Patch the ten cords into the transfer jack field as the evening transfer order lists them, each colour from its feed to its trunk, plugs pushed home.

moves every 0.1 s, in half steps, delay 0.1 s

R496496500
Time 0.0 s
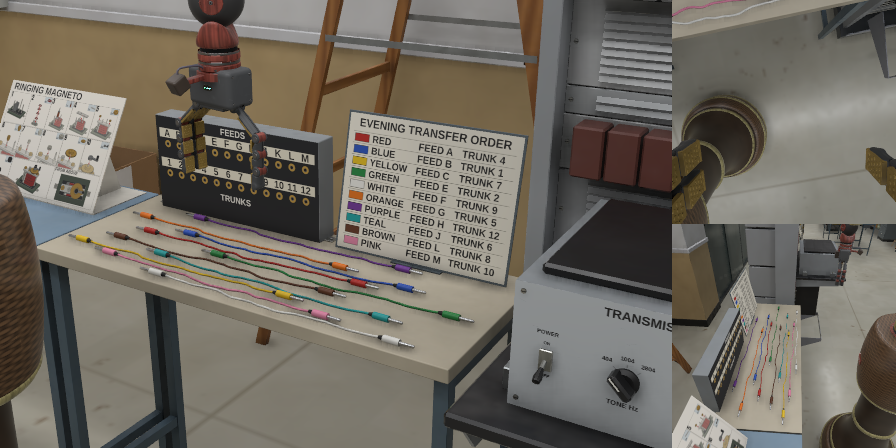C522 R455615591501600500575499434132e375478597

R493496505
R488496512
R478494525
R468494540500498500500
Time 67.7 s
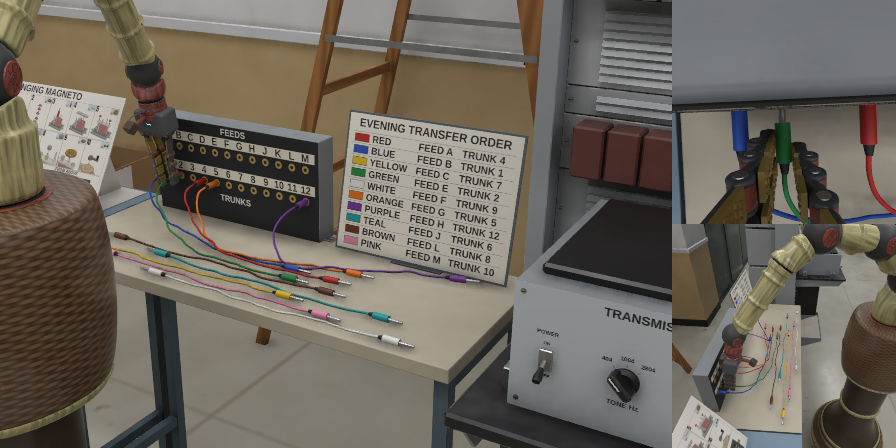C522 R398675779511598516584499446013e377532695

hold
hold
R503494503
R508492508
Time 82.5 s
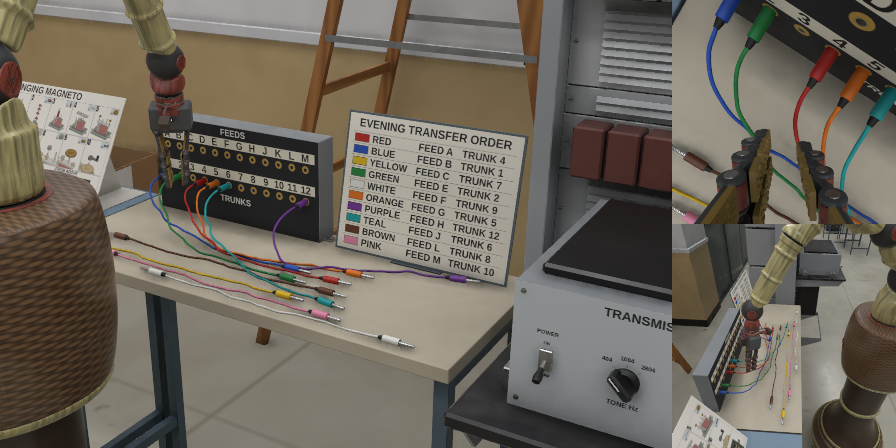C522 R406666753499599514600499508023e387515682

R439496481501446502500
R437496482501446502500
R439496481501446502500
R439498481500446500500
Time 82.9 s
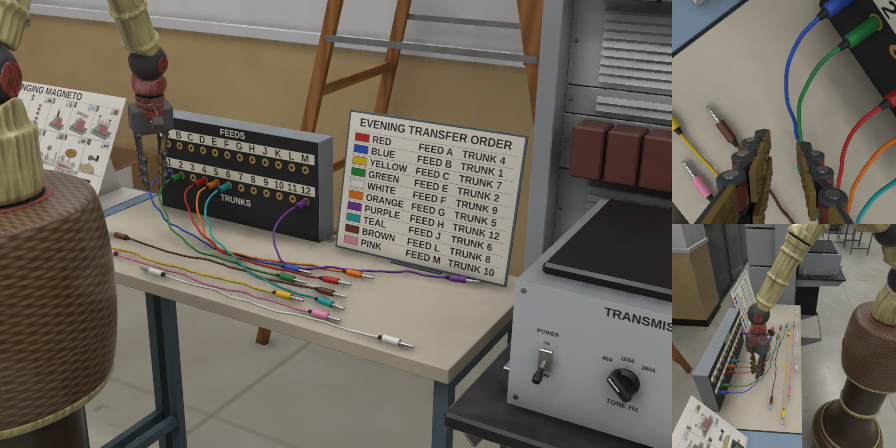C522 R393666750494599513589499545023e382513681

R440496483500446500500
R438496483501448502500
R437496482499454503500
R444498481499464503500
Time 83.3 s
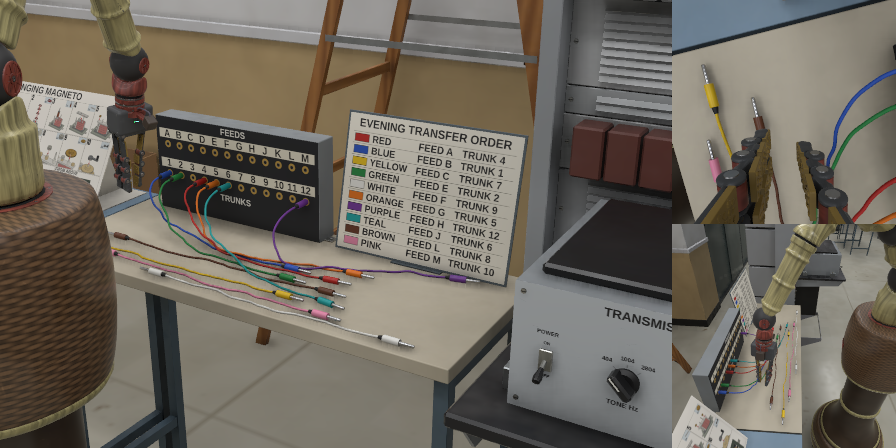C522 R380666747490599510567499574023e376512681

R459496485500476500500
R475496489500486500500
R489496494
hold
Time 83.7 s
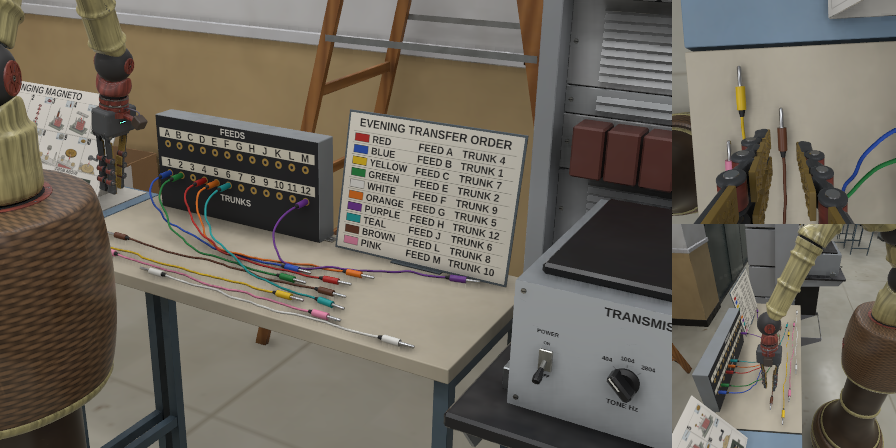C522 R373666745489599508554499584023e372511681

hold
hold
R504510494
R509526492501500502500
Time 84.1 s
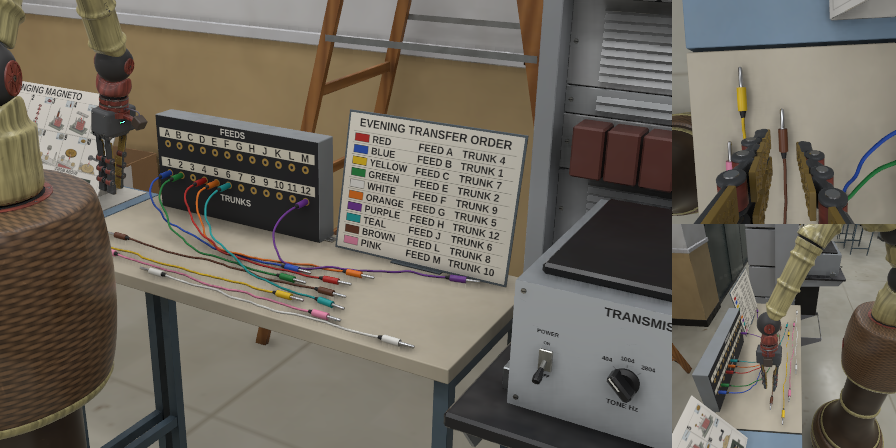C522 R372667745489599508554500584023e372511681

R516554486499500503500
R521572484497500503500
R521586482
R518582486499500503500
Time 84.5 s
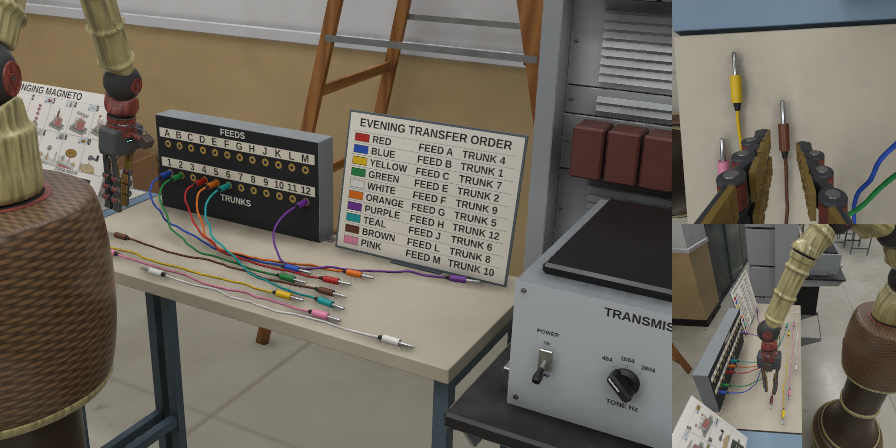C522 R376679743487599506554502584023e375519685

R510570487
R503554492
R498536495
R497518497
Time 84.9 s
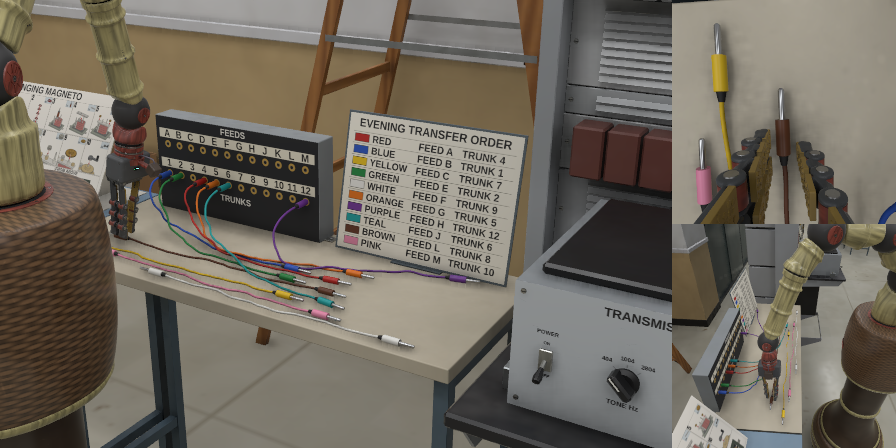C522 R378693742486599505554503584023e378531690

R499504498
hold
hold
hold
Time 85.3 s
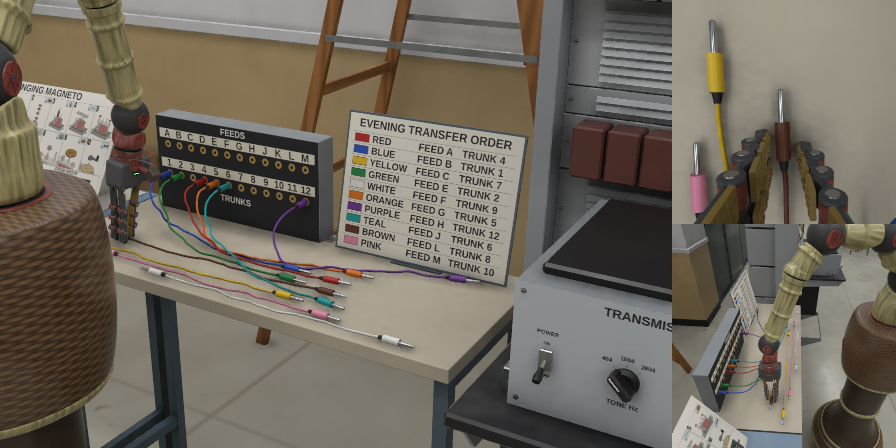C522 R377695742486599506554503584023e378533691

R499498498500500500477
hold
R500500496
R501500497
hold
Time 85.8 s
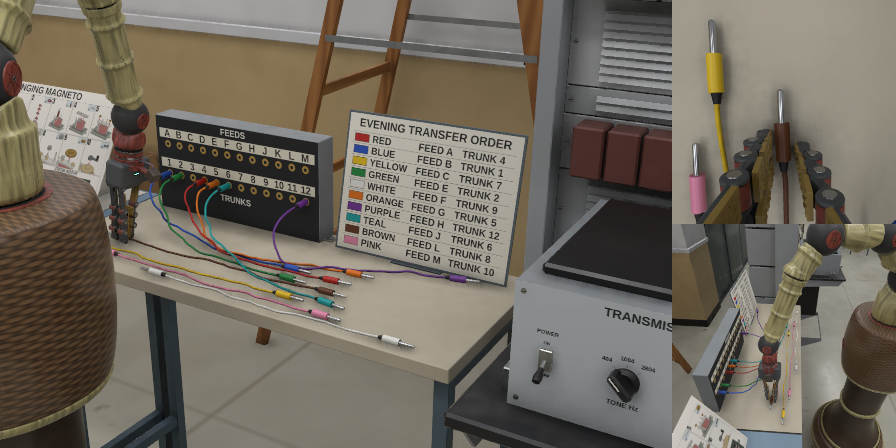C522 R377696742486599505554503584016e378533691

hold
hold
hold
R501494497
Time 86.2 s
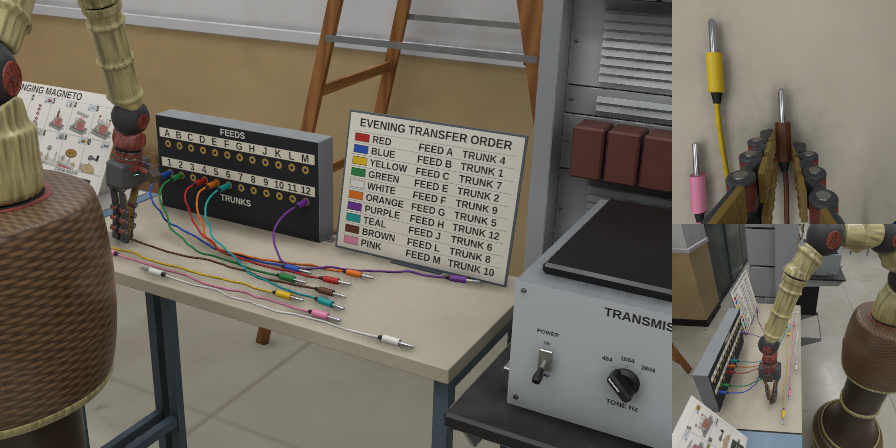C522 R377696742486599505554503584013e378534691

R503486497
R507464495500504500500
R511440495500508500500
R522414495500514500500
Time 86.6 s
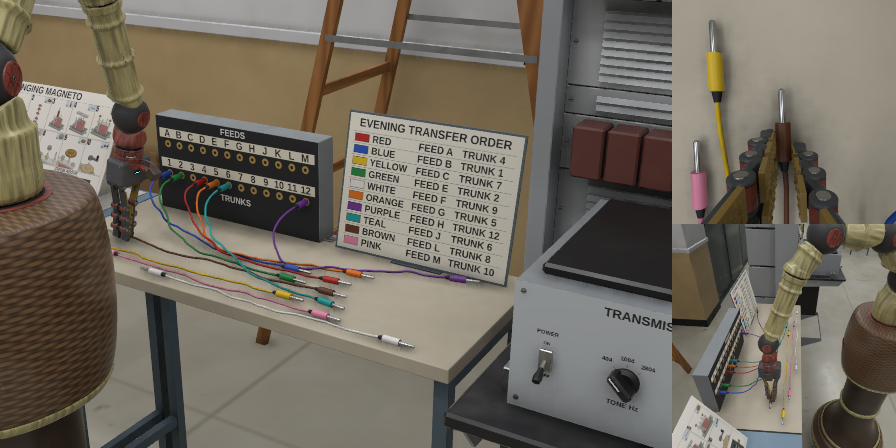C522 R378693742486599506555503583013e378531690

R531398495500522500500
R540396498500532500500
R549410496499538498500
R556438497497544499500
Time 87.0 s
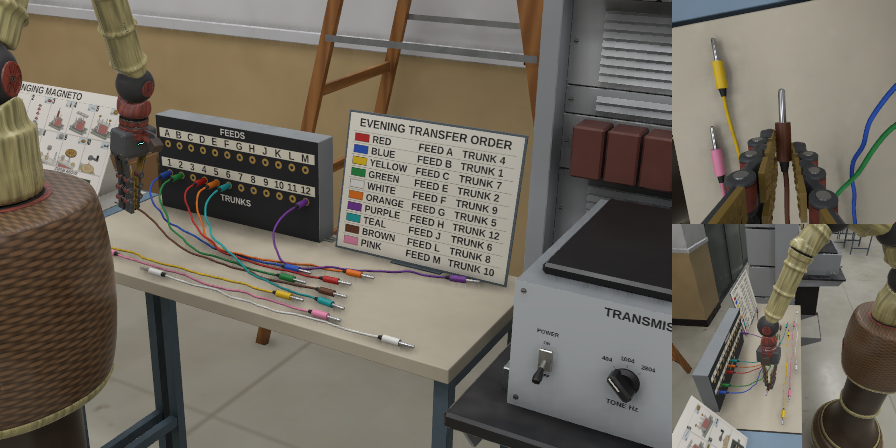C522 R384675741487599509567502574013e380516682

R562464497497550499500
R566486497500554500500
R569492498501556497500
R567496494501558497500
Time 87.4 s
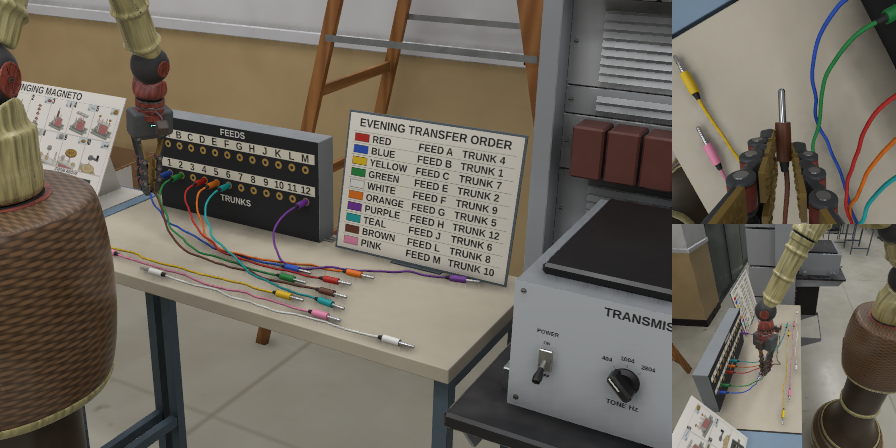C522 R396666741491599512588502548013e385510677

R567496494501558497500
R567496494501556497500
R568496496499556498500
R569496498499556498500
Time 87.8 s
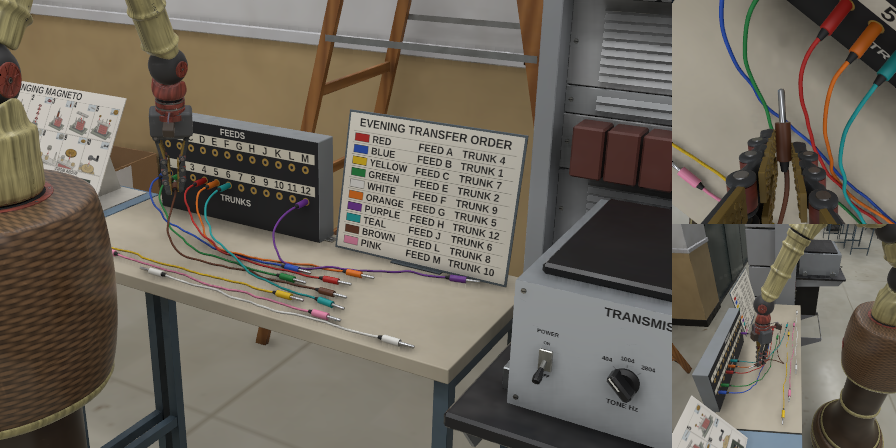C522 R410666741497599515600502509013e390510676

R569496498498556496500
R571496497500556496500
R571498497500554496500
R574502498499546498500
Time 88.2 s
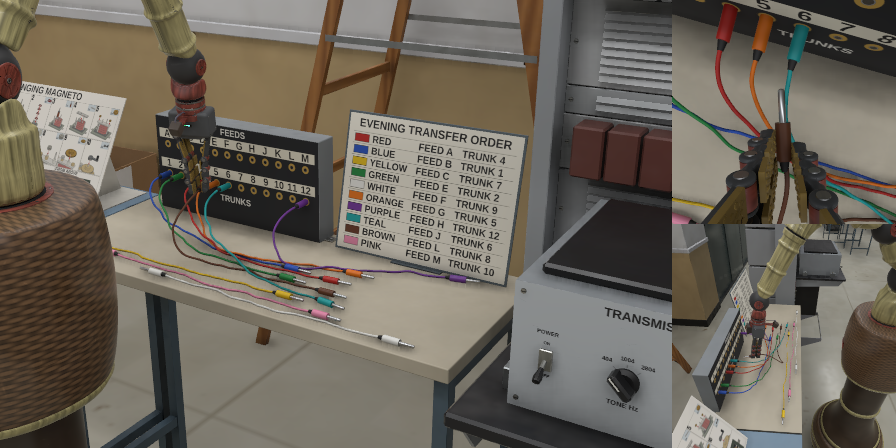C522 R424666741504599514595501470013e396512676

R572510501499536498500
R560520507501520497500
R540528511502508499500
R522524510
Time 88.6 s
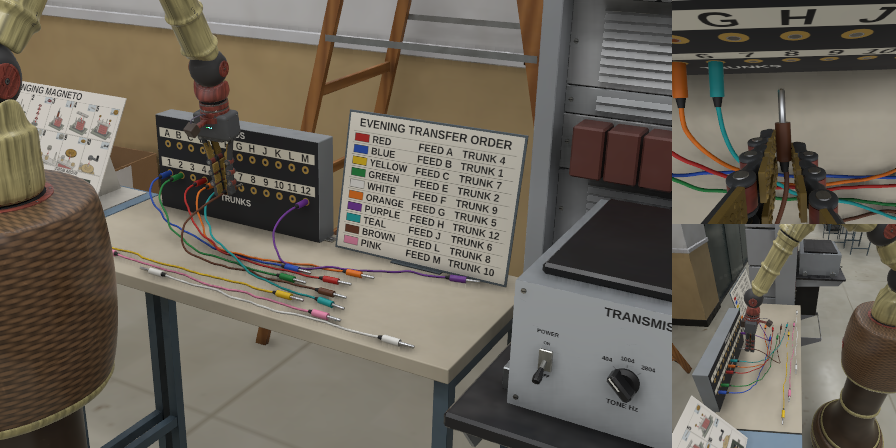C522 R438669741508599512584500447013e402516677

R510516509
hold
hold
hold
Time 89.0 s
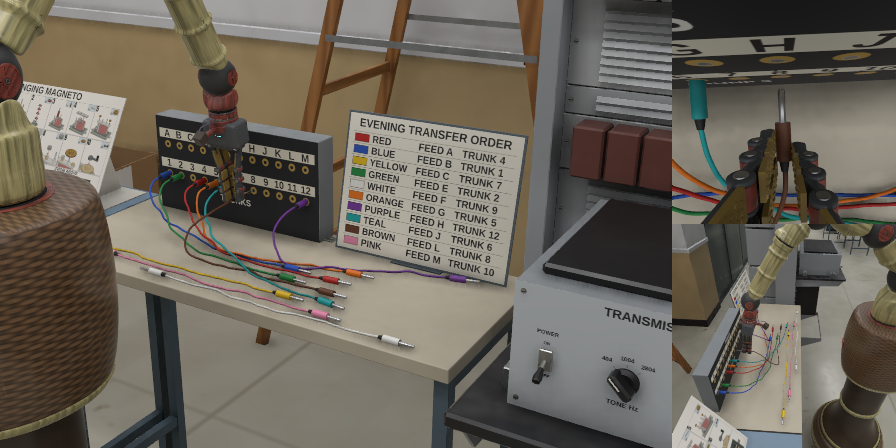C522 R441673744508599512584500446013e405521679

hold
hold
hold
Re505506517
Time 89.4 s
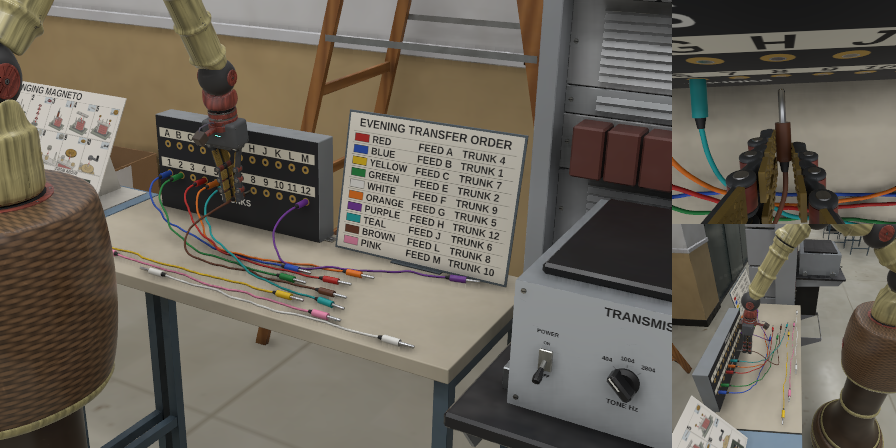C522 R441673743508599513584500446013e405521678

R499496498
hold
hold
hold
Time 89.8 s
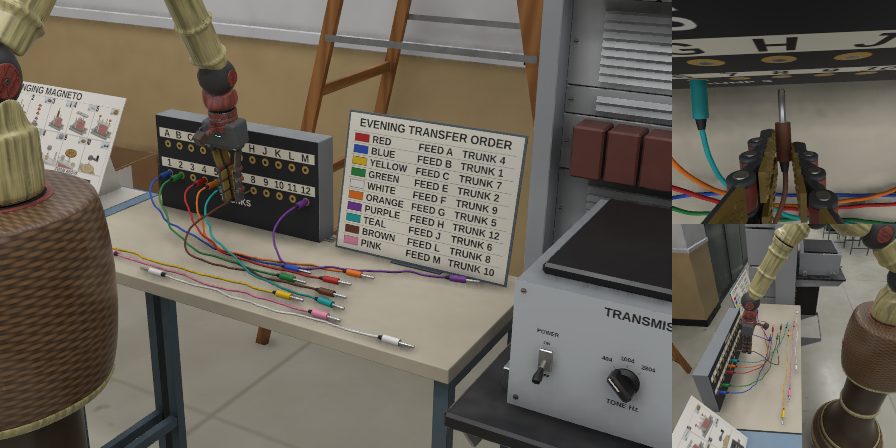C522 R441673744508599512584500446013e405520679

R501498497
R503498501499502498500
R506498504
R508496508
R512496512
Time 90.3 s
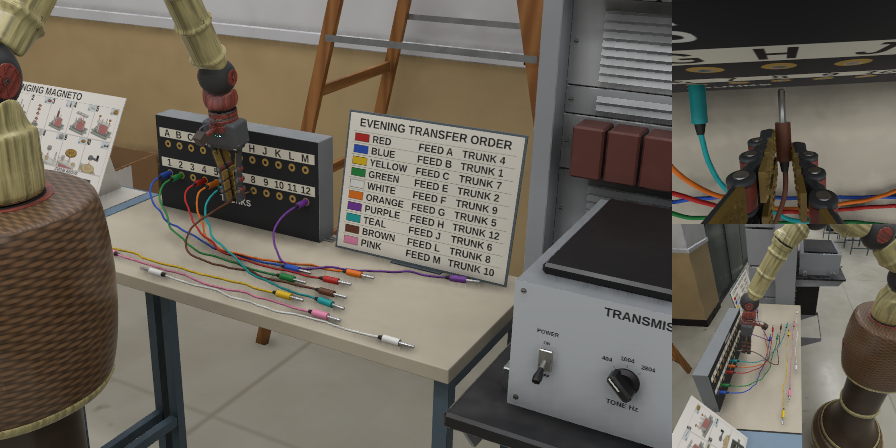C522 R442673745509599512584499445013e405521680

R514496518
R516496521
R518494525
R518492525502500499500
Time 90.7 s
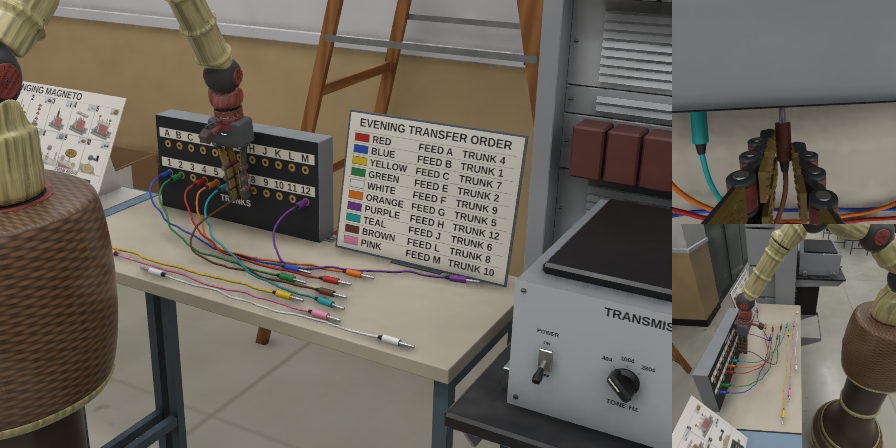C522 R444673748509599511584499445013e406524681

R521490528504500498500
R521490528
R521490528
R511490515
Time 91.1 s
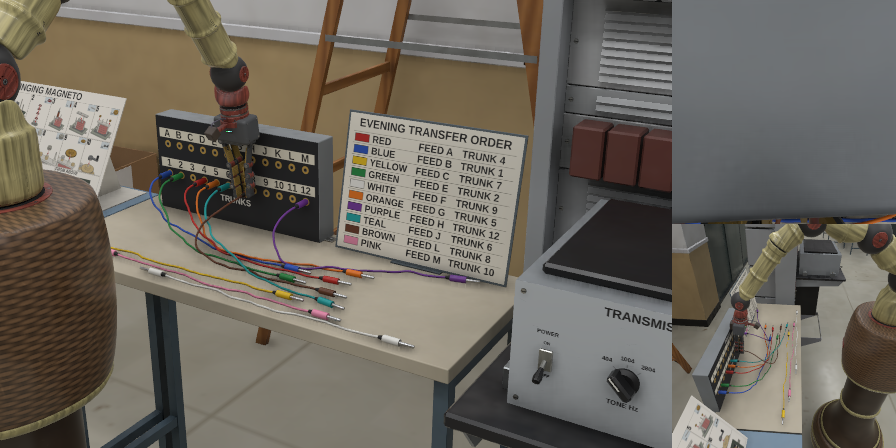C522 R447673752508599511584499446013e407527683

R508490508
R503492501
R500494496504502498500
R499494494
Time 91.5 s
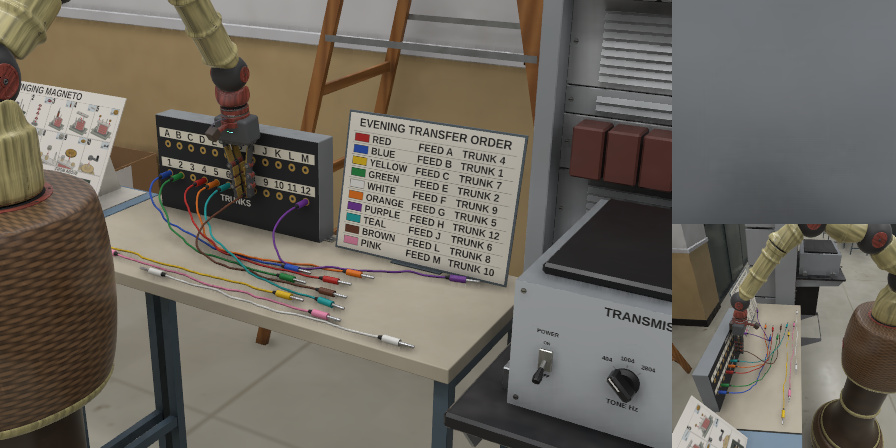C522 R447673752508599511584499446013e407527683

R499494494
hold
hold
R499494494500500500510
hold
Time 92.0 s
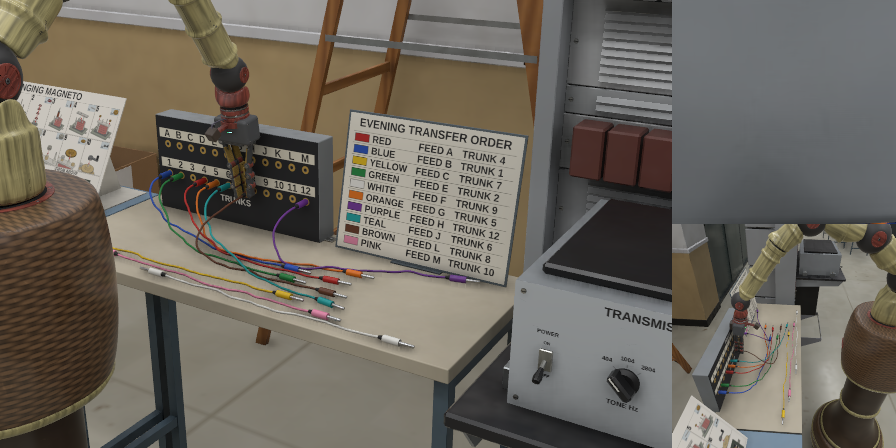C522 R447674752508599512584500446013e407526682

hold
hold
hold
hold
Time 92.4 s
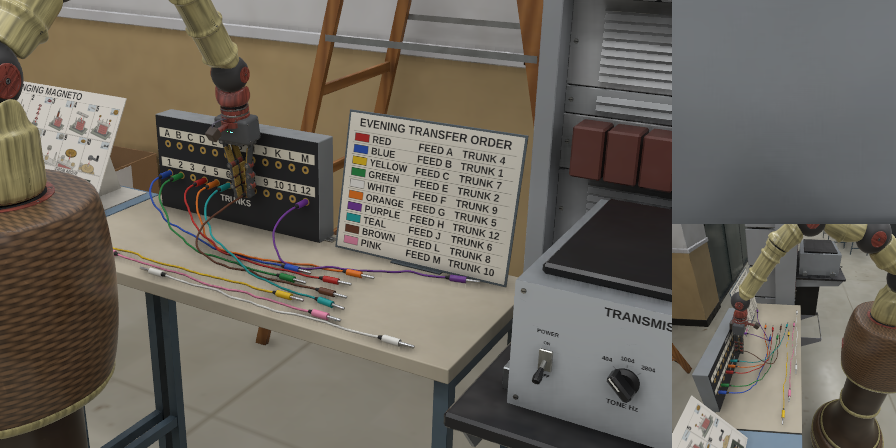C522 R447673752508599511584500446015e407526682

hold
hold
R498492496
R497482493
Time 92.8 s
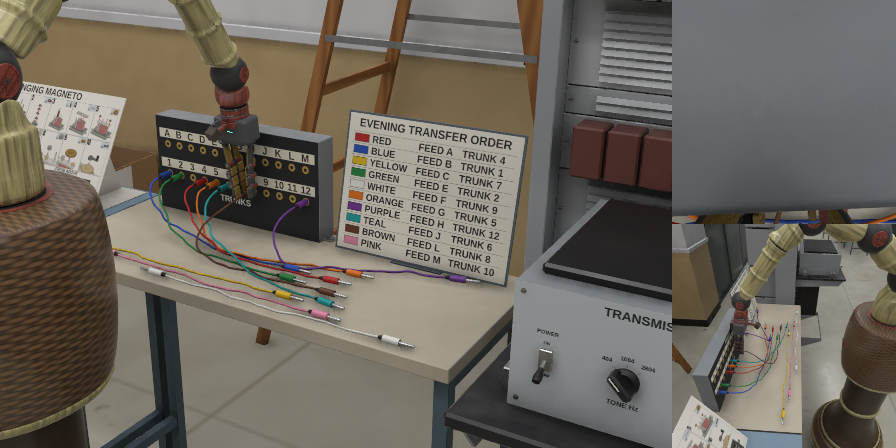C522 R447673752508599512584500446023e407526682

R489470481500496500500
R478460466500490500500
R467464449500478500500
R458474440500464500500
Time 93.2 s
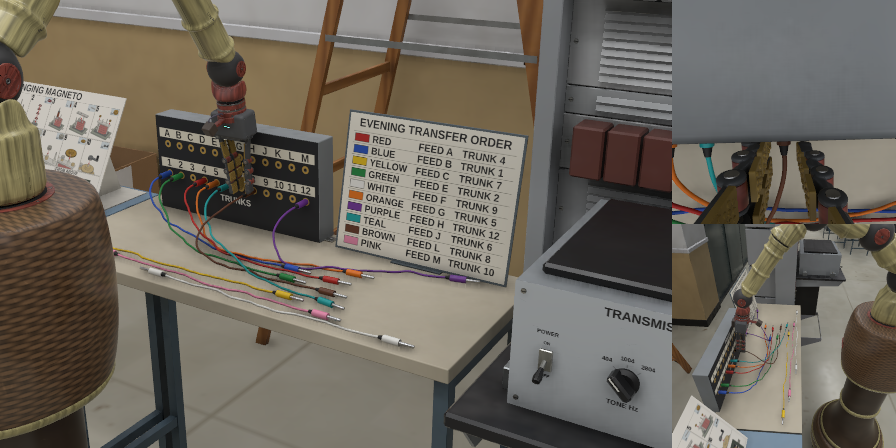C522 R445669749508599512586499448023e405520679

R455490432500454500500
R456496434500450500500
R456498434498448501500
R457498436499446503500
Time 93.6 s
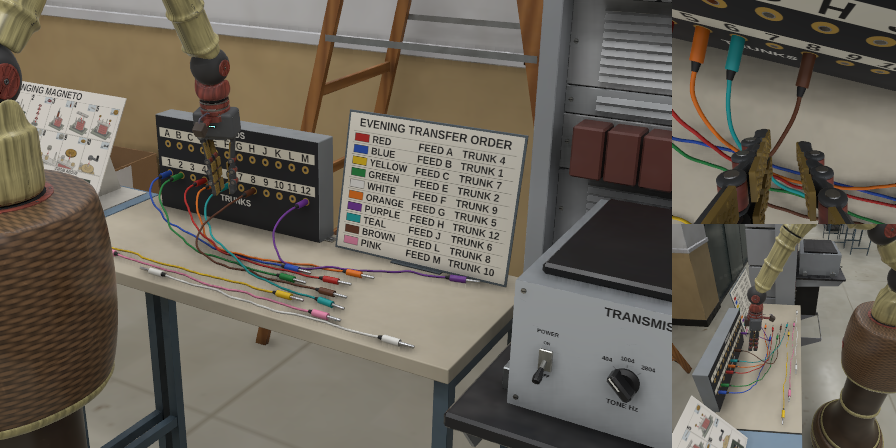C522 R436666736505599514597499475023e402512673

R456498434499446503500
R456498434498446501500
R455496437500446500500
R454498435501446502500
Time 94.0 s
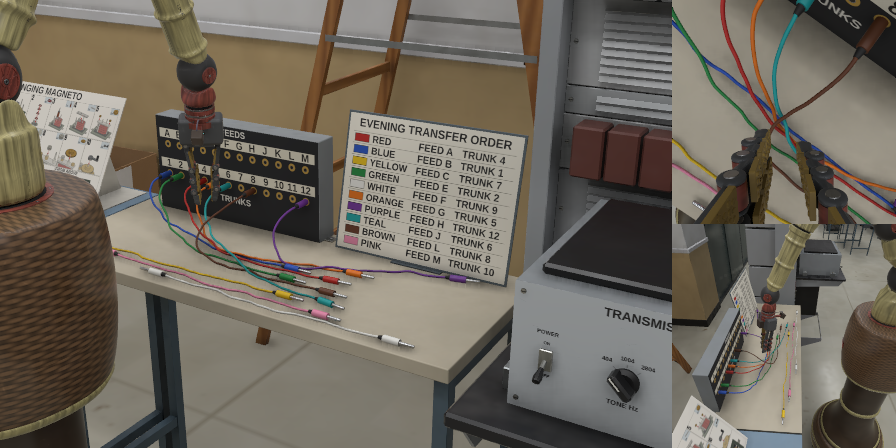C522 R427666724499599514599499513023e400507668

R456502434501446502500
R456508434498446501500
R457514436498444501500
R455518437500444500500
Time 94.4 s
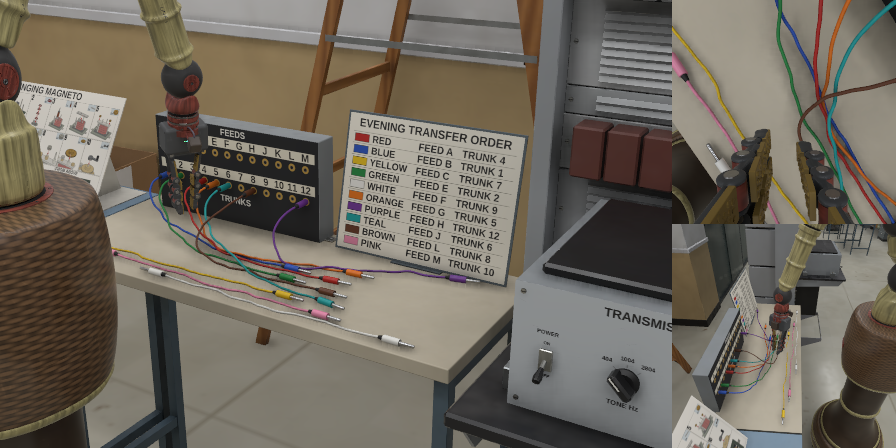C522 R417667711494599513587499548023e398504663

R455520437501448502500
R453520433500454500500
R461518441500462500500
R469512455500474500500
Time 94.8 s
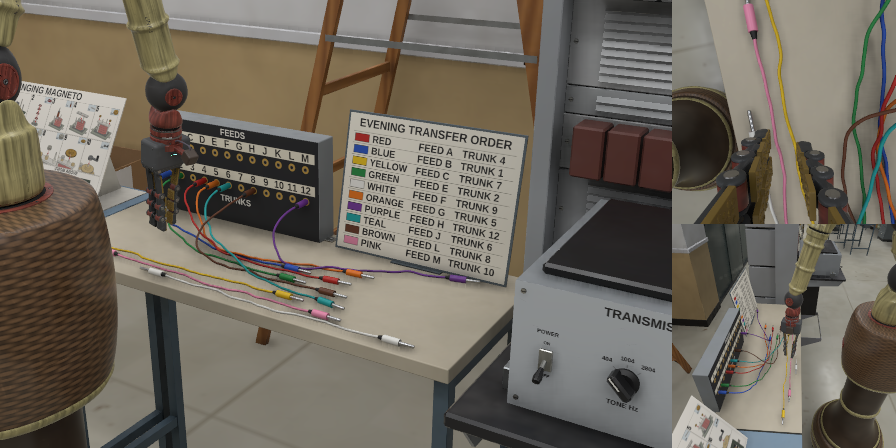C522 R408672699490599510564499577023e395506659

R482506473
R492502486498496501500
hold
hold
